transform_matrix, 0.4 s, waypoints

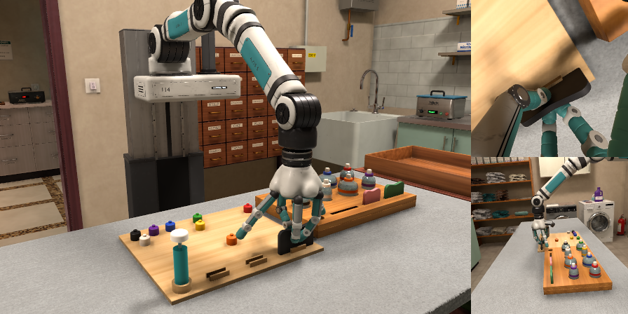R 746 48 46, 0 -1 -100, 99 12 0, 5, tips 0 -11 147, 112 -36 129, 6 8 147, -6 8 147, -110 -36 131. Base. Camera 1358 -375 382, -88 42 -23, 43 90 -1
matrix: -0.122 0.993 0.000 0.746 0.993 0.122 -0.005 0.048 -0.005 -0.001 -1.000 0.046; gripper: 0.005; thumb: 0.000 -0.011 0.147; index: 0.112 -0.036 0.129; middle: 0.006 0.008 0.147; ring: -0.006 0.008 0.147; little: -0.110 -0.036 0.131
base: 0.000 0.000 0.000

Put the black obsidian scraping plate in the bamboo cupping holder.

matrix: -0.122 0.993 0.000 0.746 0.993 0.122 -0.005 0.050 -0.005 -0.001 -1.000 0.060; gripper: 0.008; thumb: 0.000 0.011 0.131; index: 0.102 -0.033 0.138; middle: -0.008 -0.010 0.132; ring: 0.008 -0.010 0.132; little: -0.101 -0.033 0.139
